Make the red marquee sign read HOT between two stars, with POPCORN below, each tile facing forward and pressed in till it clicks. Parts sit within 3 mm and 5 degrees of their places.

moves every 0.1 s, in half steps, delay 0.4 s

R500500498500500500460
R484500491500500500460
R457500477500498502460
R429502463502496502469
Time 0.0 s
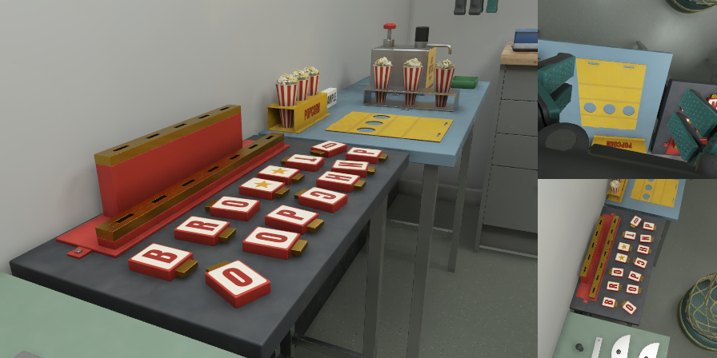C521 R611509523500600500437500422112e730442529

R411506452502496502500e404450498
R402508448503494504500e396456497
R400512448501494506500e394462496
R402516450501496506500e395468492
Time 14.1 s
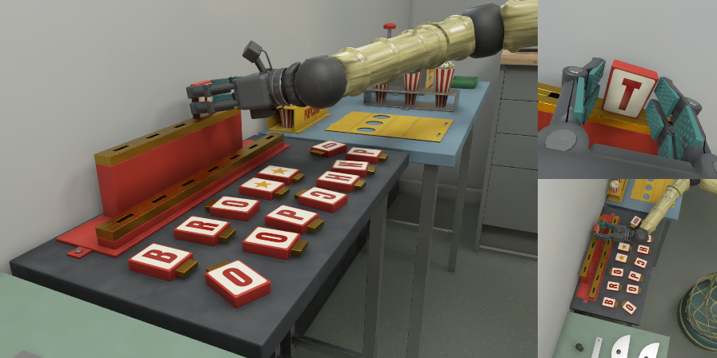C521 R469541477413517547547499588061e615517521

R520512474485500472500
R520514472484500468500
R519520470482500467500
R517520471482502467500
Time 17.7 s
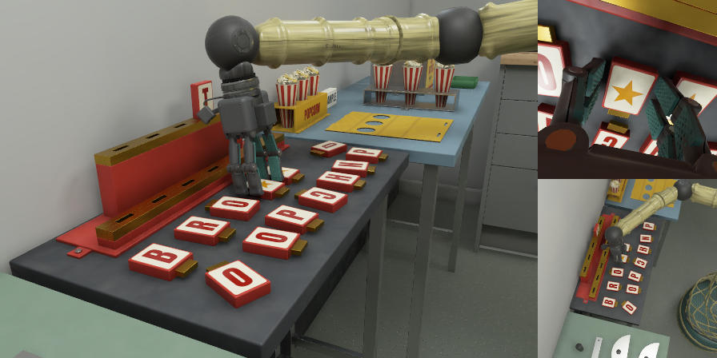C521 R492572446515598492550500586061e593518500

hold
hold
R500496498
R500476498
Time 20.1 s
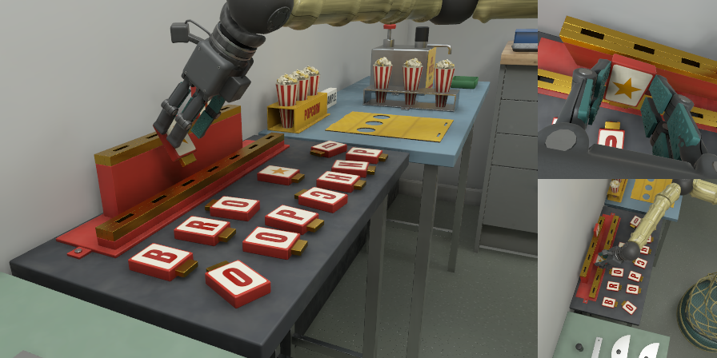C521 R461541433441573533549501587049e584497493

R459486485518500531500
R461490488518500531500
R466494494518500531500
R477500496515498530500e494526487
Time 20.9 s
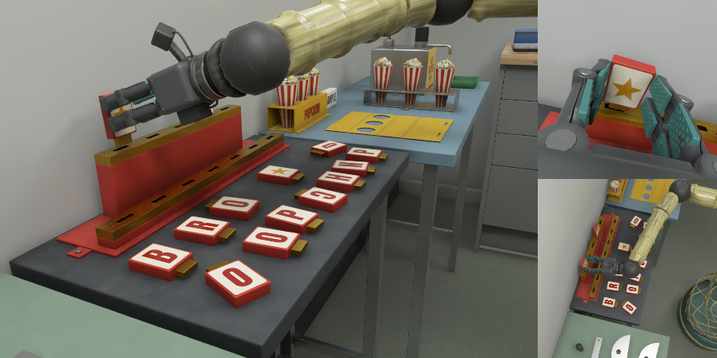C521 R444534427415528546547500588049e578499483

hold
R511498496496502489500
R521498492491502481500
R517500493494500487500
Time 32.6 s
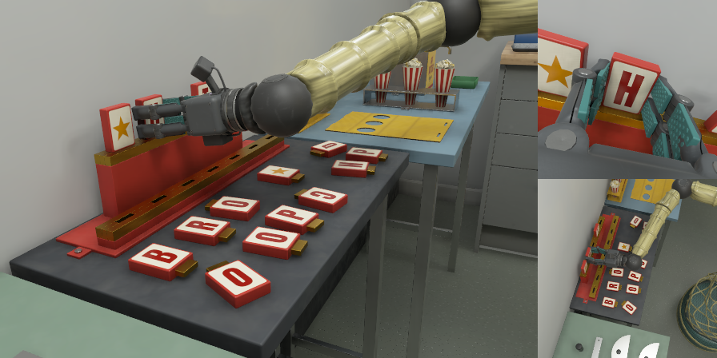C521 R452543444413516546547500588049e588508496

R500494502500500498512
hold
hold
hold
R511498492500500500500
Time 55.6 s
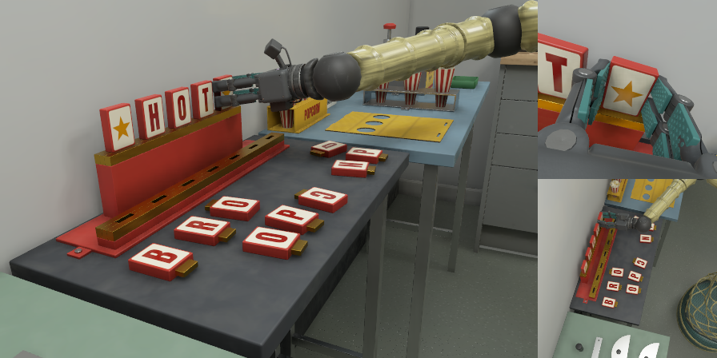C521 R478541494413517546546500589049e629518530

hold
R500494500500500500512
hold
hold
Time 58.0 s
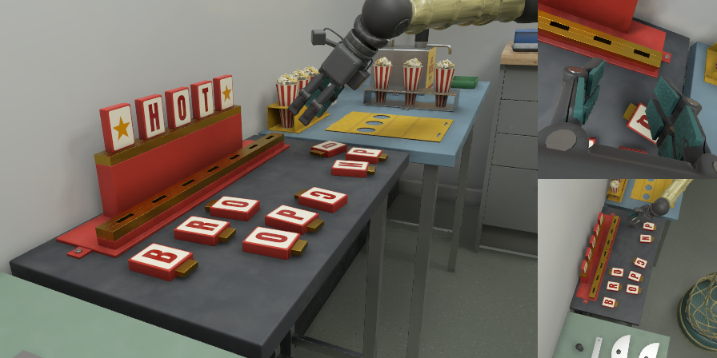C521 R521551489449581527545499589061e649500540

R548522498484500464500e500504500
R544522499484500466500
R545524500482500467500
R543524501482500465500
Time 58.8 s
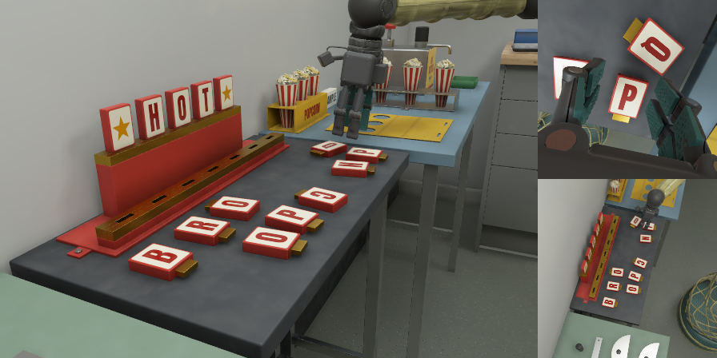C521 R542561488494600503544500590061e651499541

R502504500
hold
hold
hold
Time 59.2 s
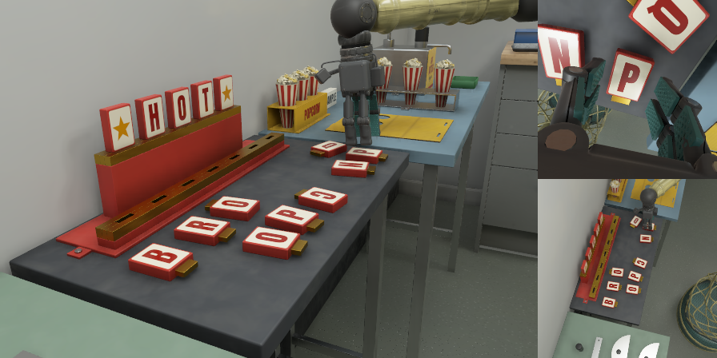C521 R546564488514599493543500590061e647500540

R498516500500500498500e498516498
R498532500
R500536500
R500528500
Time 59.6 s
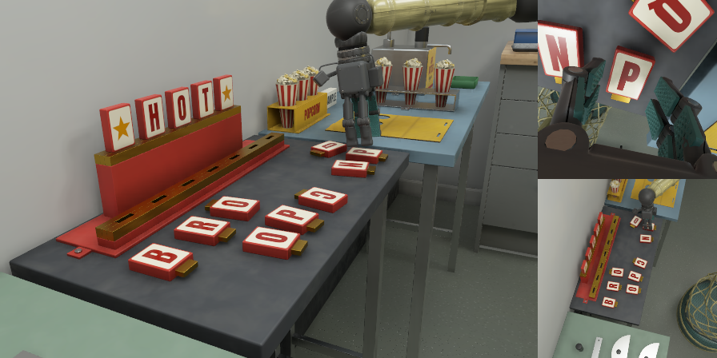C521 R546564488515599492543500590061e647500540

R500516500
R500508500
R500504500
hold
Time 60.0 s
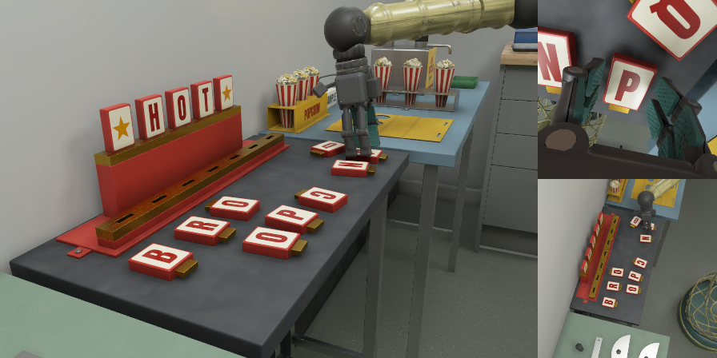C521 R546571488516598492543500590061e646504539

R500500498502500500478
hold
R500498498500500500500
hold
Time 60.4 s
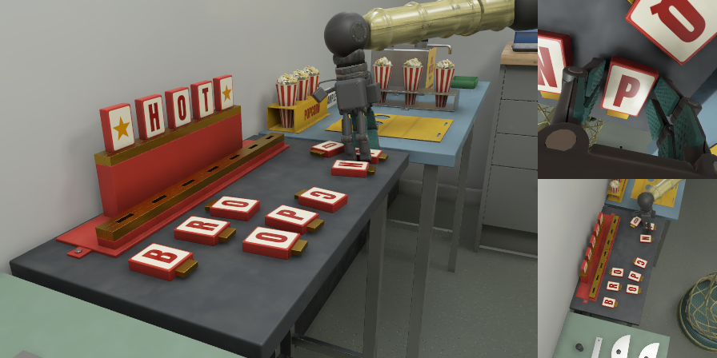C521 R546572489516598492543500590061e646505539

R500496500
R500476500
R495454495500500502500
R473450474504500510500e483480495
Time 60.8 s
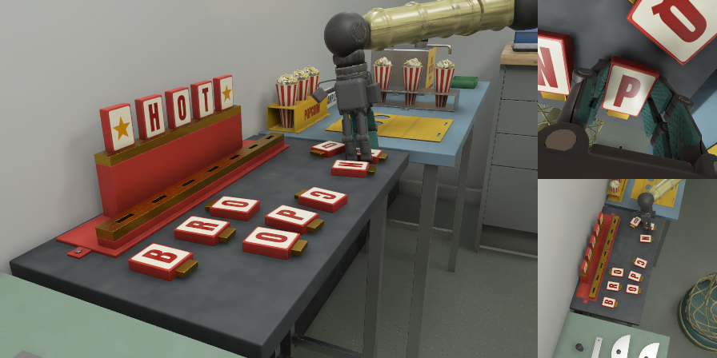C521 R546572488516598493543500590049e646505539

R449460450509500515500e459486485
R429474431512502522500e443488477
R422478424515502528500e436486472
R422482424515500530500e434490473
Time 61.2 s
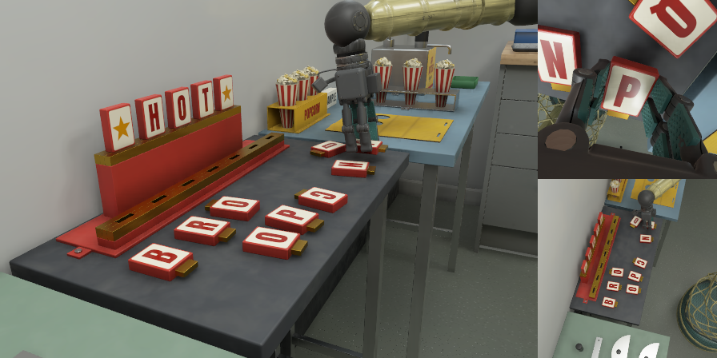C521 R543565486513599493544500590049e645501539

R420484424514500532500
R420486424514500532500
R422486426516500532500
R425488428516500532500
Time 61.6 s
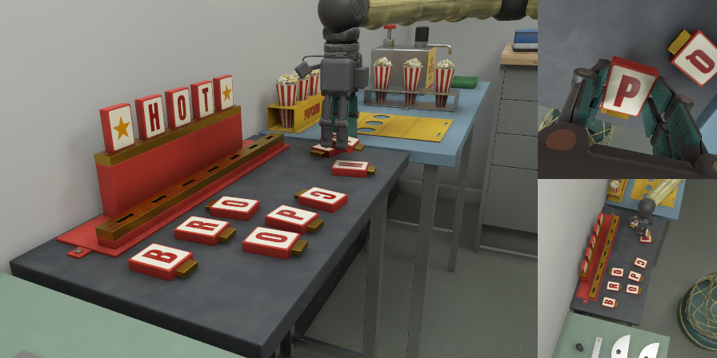C521 R527560471495600504544499590049e631498533

R423490428516500532500
R423490428514502532500
R425490428514502532500
R427492431516500532500
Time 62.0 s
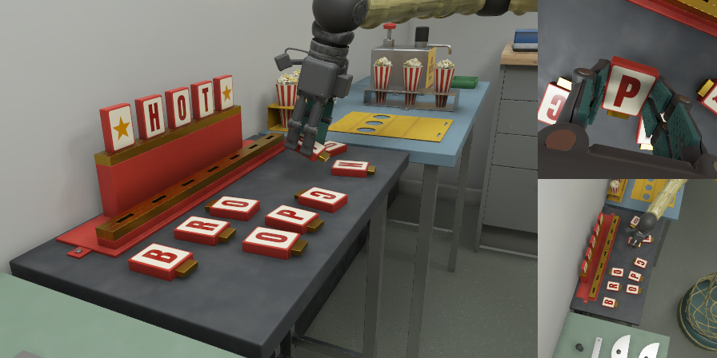C521 R510557455472595515545499590049e616495524

R426492434516500532500
R428492433516500532500
R428492433516500532500e441532439
R428494435516500532500
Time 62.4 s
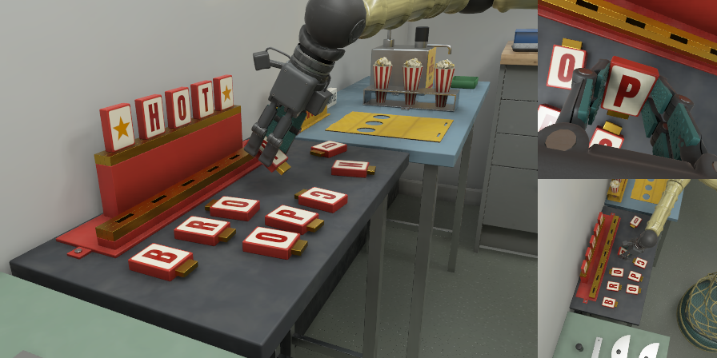C521 R493555440452584525546499589049e601493512

R428496437516500532500
R430496437516500532500
R432496436516500532500
R431498441516500532500
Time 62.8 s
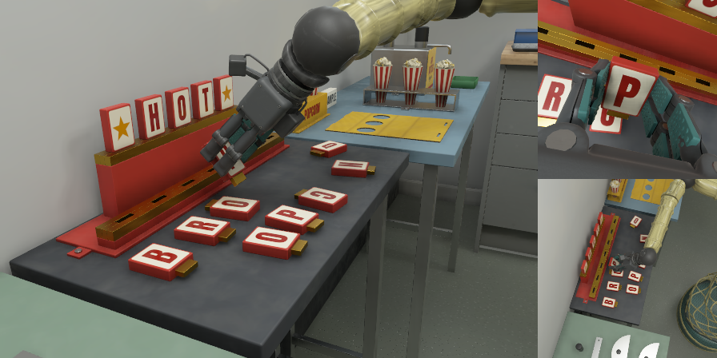C521 R477553426435568534546499589049e588497498

R432500445516500532500
R439502452516500532500
R449504460516500532500
R461506474513500528500
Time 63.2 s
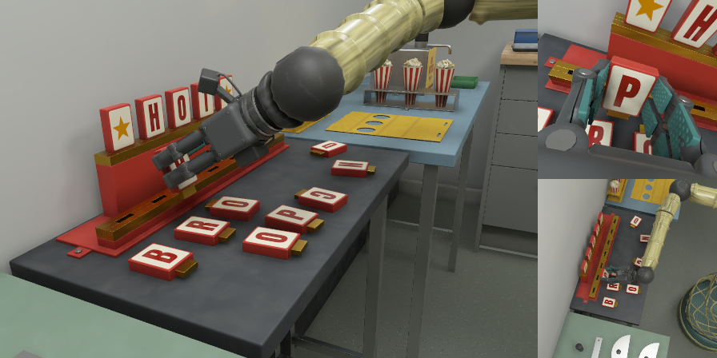C521 R462552413422547541547499589049e577499482

R473508486512500524500
R487506496
hold
R500498500
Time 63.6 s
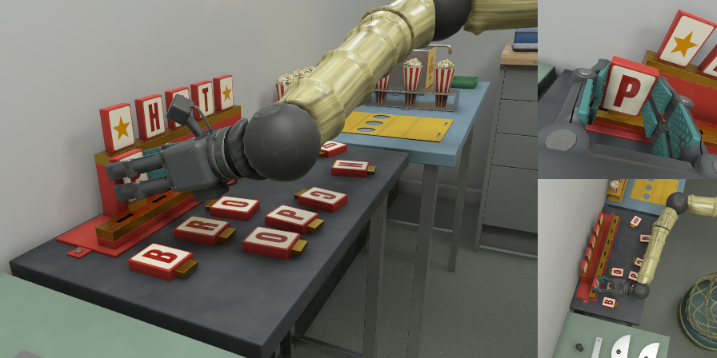C521 R450553404414524545547500588049e570504467

hold
R500502500500500502500
R500506500
R500512502
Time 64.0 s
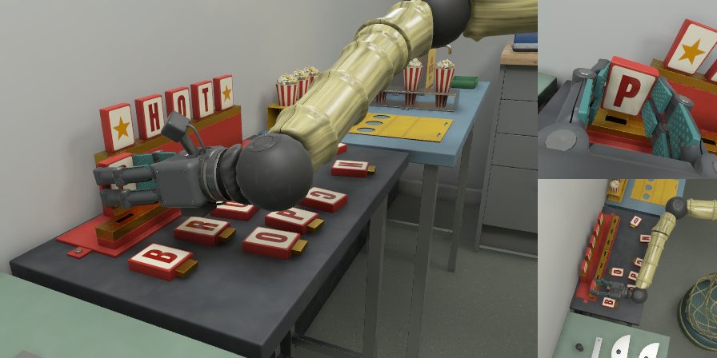C521 R448554403413518546547500588049e569505465

R500514502
R500514500
R500514500
R500514500
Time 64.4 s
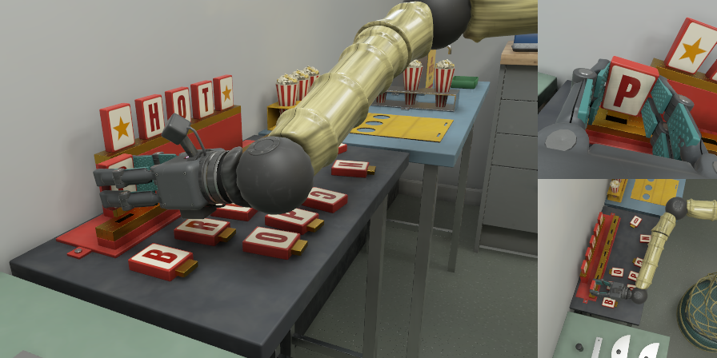C521 R448555403413517546547500588049e569506465

R500512500
R500504500
hold
hold
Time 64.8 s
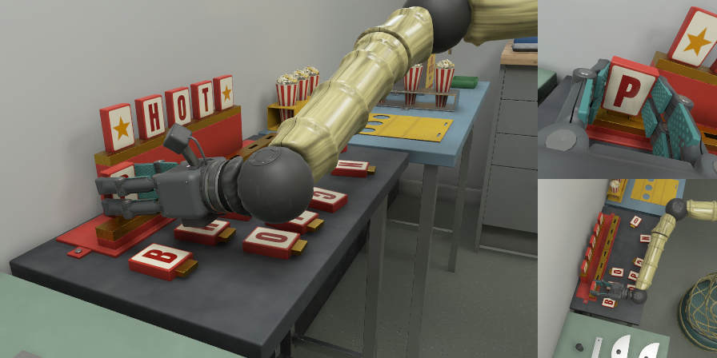C521 R448558403413517546547500588049e569508464

R500514500
R500526500
R500524500
R498524500
R498510500497500494500
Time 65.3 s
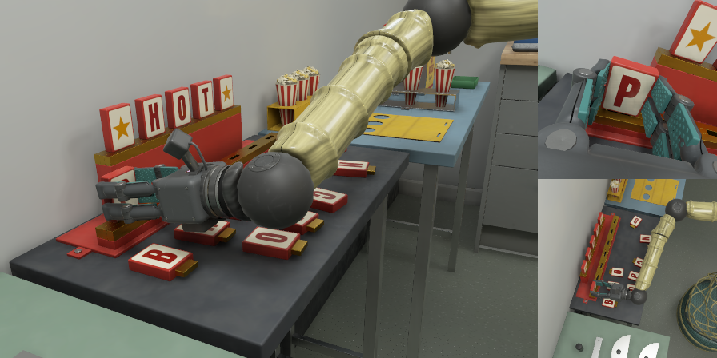C521 R448559403413517546547500588049e569509464

R500496500
R500494500
hold
hold
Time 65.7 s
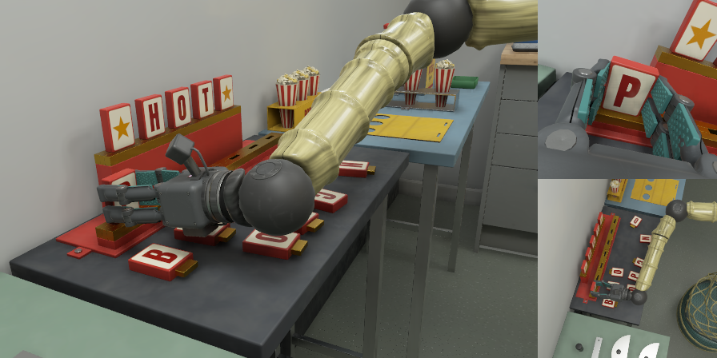C521 R448560403413516546547500588049e569509464

R500494500497500496512
hold
hold
hold
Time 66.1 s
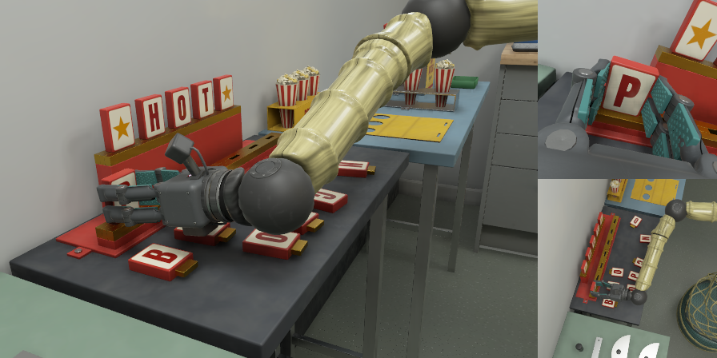C521 R448560403413516546547500588049e569509464

R511498494
R533492482
R539490481505498495500
R529494491512498488500
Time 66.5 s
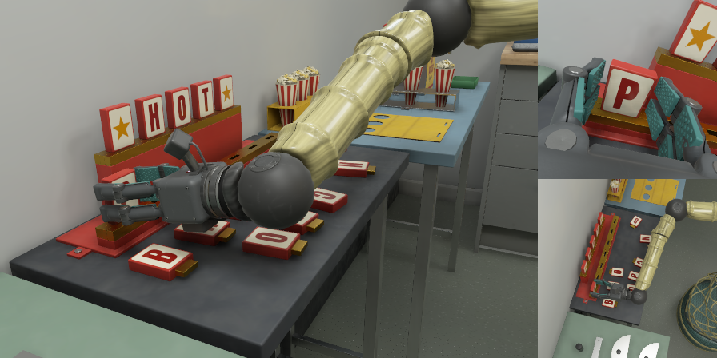C521 R448559403413518546547500588061e569508464

R516496499517496481500
R515498504520492476500
R515498508524490474500
R516498509526490471500
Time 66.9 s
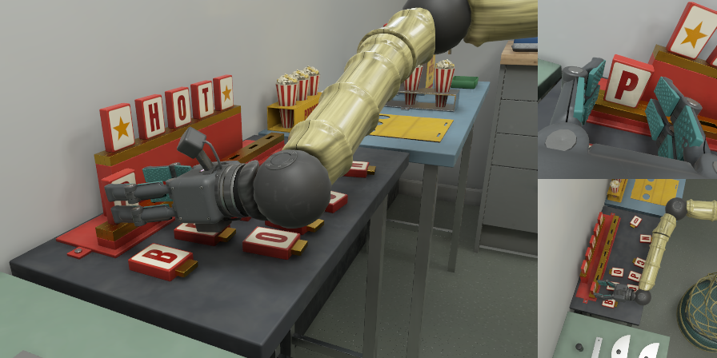C521 R454558400413519546546496589061e570506466

R516498509526490471500
R516498511524490472500
R514500512524488472500
R512500512524486472500
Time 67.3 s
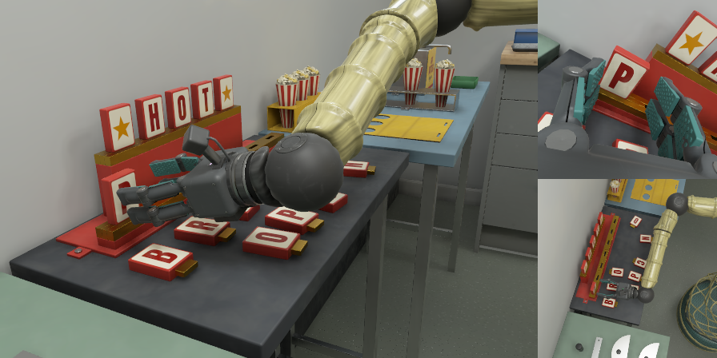C521 R458557401415527544538474589061e570497468

R514500510522486472500
R514500510522486472500
R514500512522484472500
R512500512522482474500
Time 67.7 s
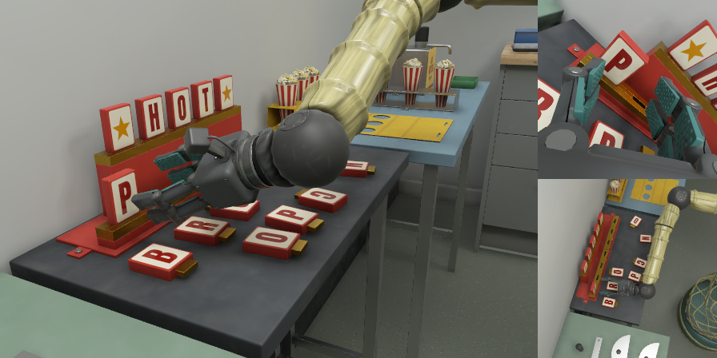C521 R461557404418537543522451584061e571487469

R512502512522482474500
R514502512522482472500
R512500512520482472500
R512500512520480474500
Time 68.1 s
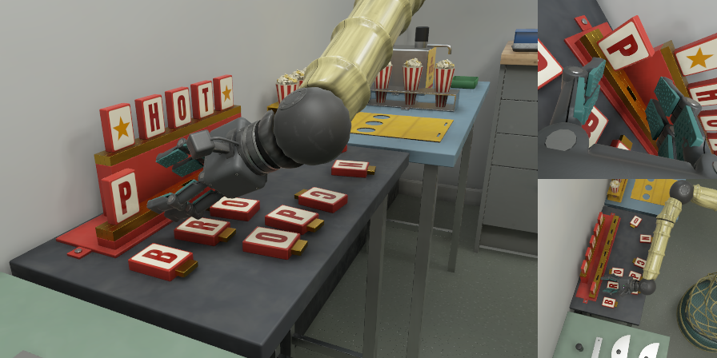C521 R464557406421547541501435576061e573477471

R512500512520480474500
R512502510520478474500
R512502510518478475500
R512502512518478475500
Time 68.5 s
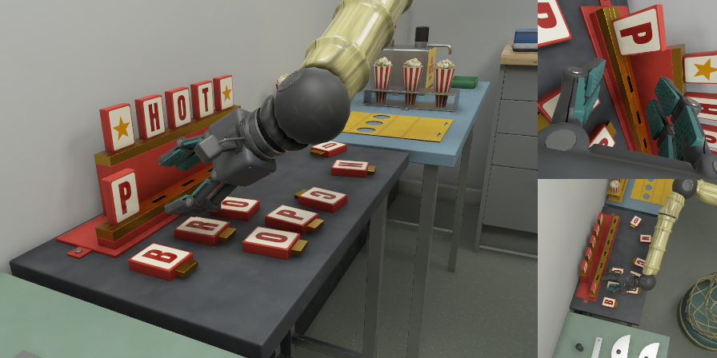C521 R467558409426556538477426563061e574469471

R512502512518476475500
R512502510516474477500
R512500510516474477500
R512502512516474475500
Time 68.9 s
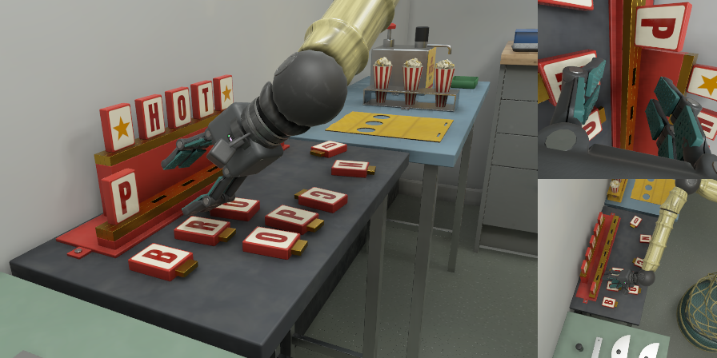C521 R469558411432564535453425546061e576461471

R512502510516474475500
R512502510514474477500
R512502512514472477500
R512502512514472477500
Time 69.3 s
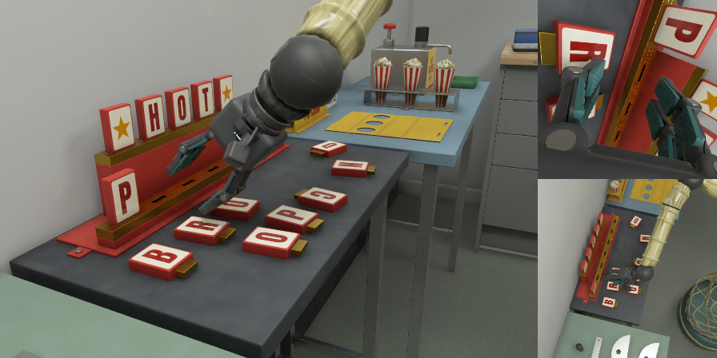C521 R472558414437571531433430525061e578455471

R510502510513472480500
R510502510513470480500
R510502512512470478500
R510502510510470478500
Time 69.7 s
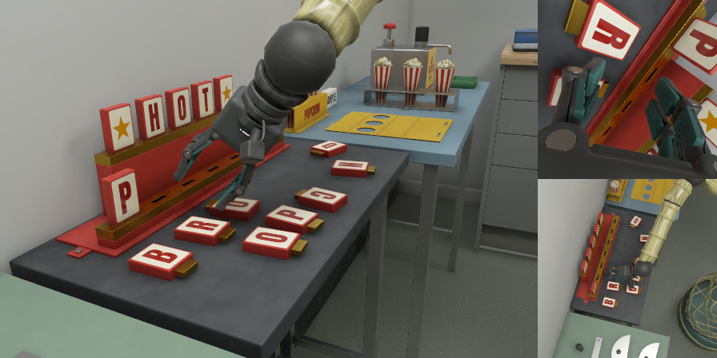C521 R475559416445579527419442502061e580451471

R510502509511468480500
R512504508509468480500
R512504510509468480500
R510502512509468480500
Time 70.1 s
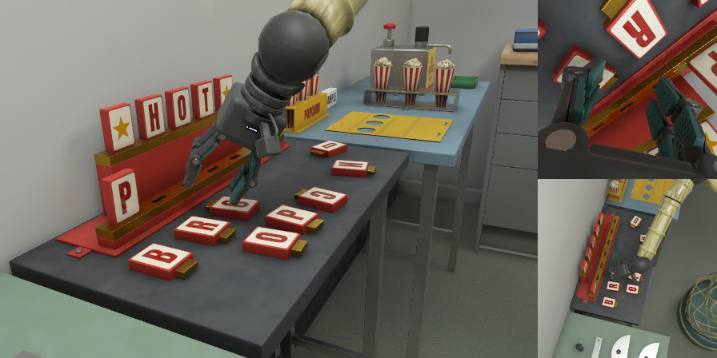C521 R477560419452585524413457478061e582449473

R510502510507466481500
R510504509507466483500
R510506510507466483500
R510506509505466483500
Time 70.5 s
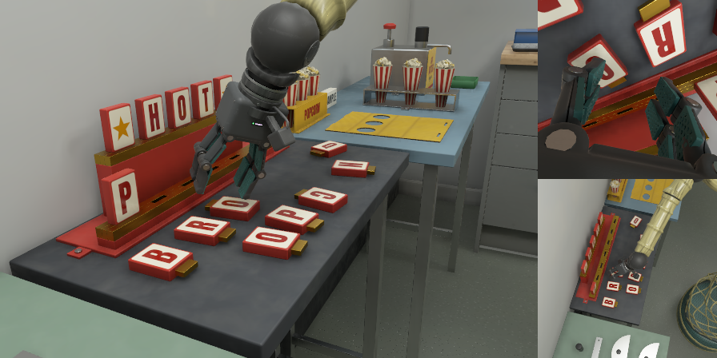C521 R479561421460590519416472454061e583450476

R508506509503466483500
R508506509503466483500
R507508507503466483500
R507510505503464483500
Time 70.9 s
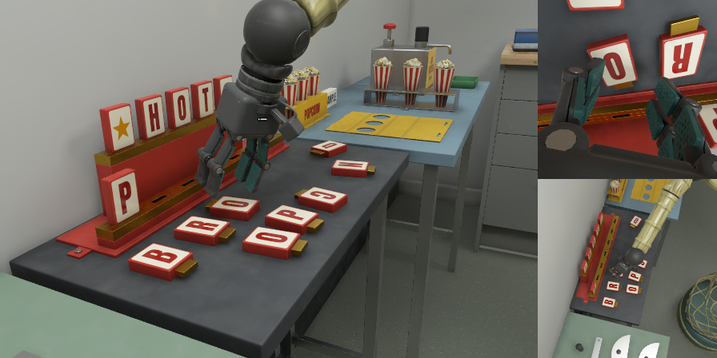C521 R482562423468594515427486433061e584453480

R505506503502466486500
R502506502500470488500
R500504500499478492500
hold
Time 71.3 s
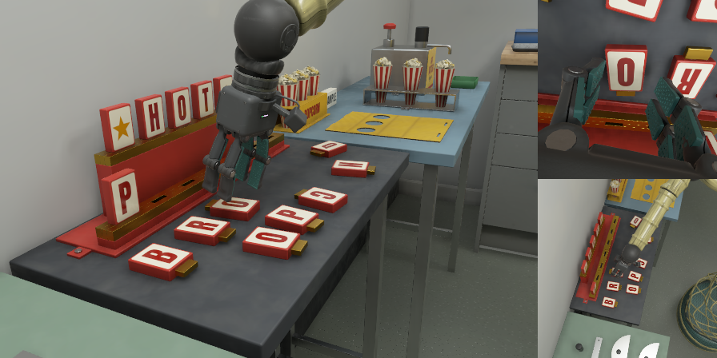C521 R483563425477597510446496416061e584458483

hold
hold
hold
R500514500
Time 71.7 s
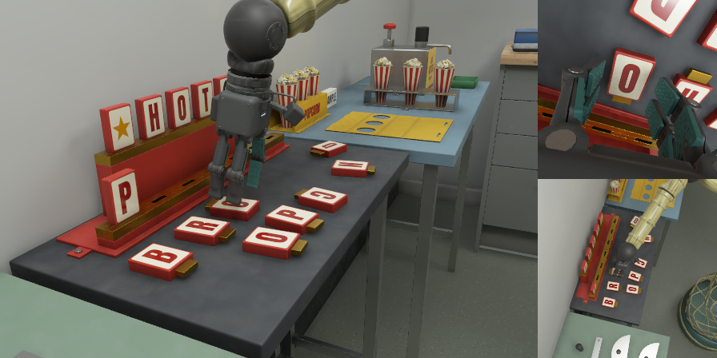C521 R483564425483598506463499407061e584462485

R500528498502500500500
R500532498
R500526500
R500518502
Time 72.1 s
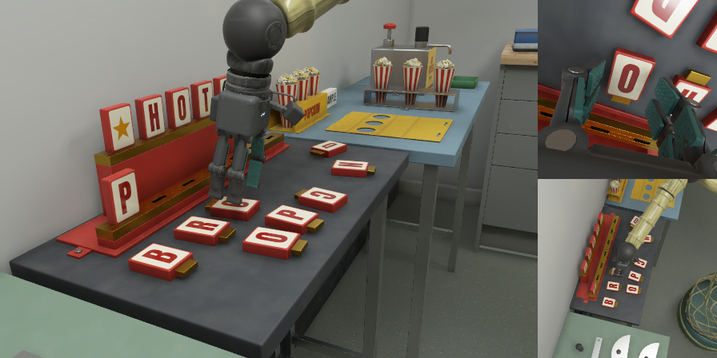C521 R484565425483598506463499407061e584463485

R500510502
hold
hold
R502500498500500500478
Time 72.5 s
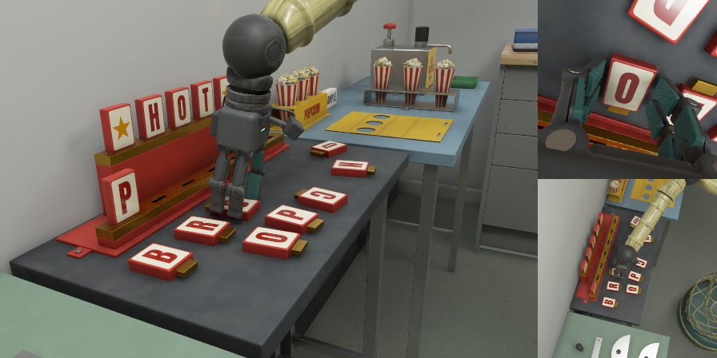C521 R484571425484598507463500407061e582466484

hold
R500500500
hold
R500486500
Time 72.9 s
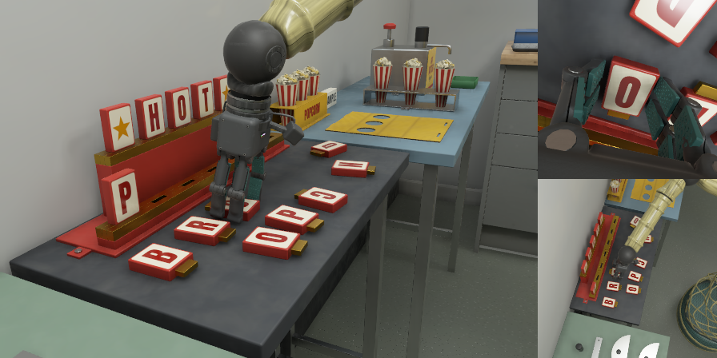C521 R484572425484598507463500407061e582466484

R500462500
R502454498500506502500
R508466497499514504500
R509480494499524508500
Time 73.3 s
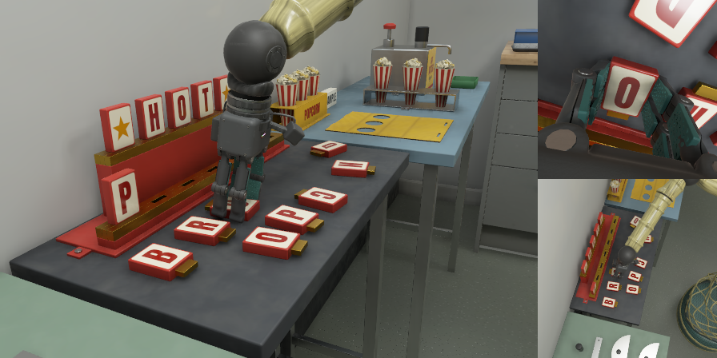C521 R484572425484598507463500407049e582465484

R509482494500532512500
R511480492499534516500
R511480494499534516500e510454488
R509478494497534517500
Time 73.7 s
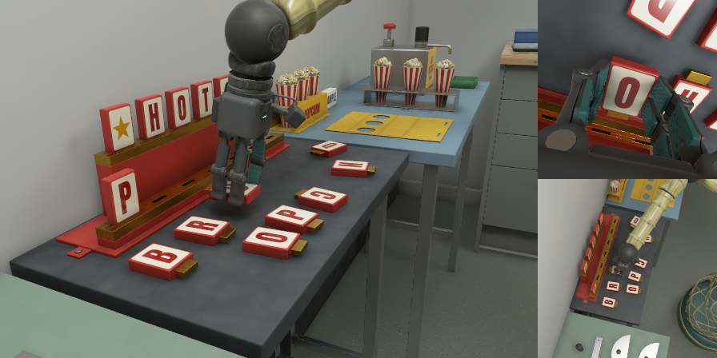C521 R485564425482598508456499410049e584459484

R507478493496534515500
R507480495494534515500
R507480495495534517500
R507480493495534519500
